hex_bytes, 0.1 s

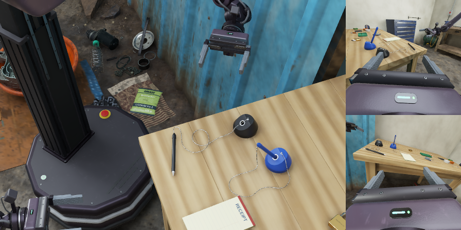R -294 1165 600, 99 7 12, 14 -34 -93, 110. L 82 1142 1059, -30 7 -95, -95 4 30, 110. Camera 1223, -4 79 61, 100 5 0

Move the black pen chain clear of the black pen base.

7BE7EC8028008008000007BF808804800800800000
